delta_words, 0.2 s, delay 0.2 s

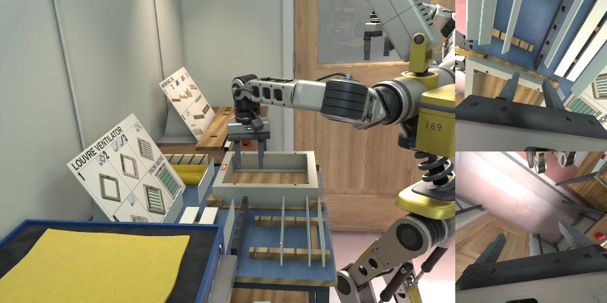R 563 264 1633, -1 100 0, -82 -1 -58, 110. L 35 439 1047, 0 100 0, -100 0 -1, 48. Base. Camera 609, -2 36 93, 100 6 0

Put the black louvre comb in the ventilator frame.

R right 2 away 1 tipaway 0 L left 23 down 43 near 44 cw 9 tipleft 1 close 6 B500500500
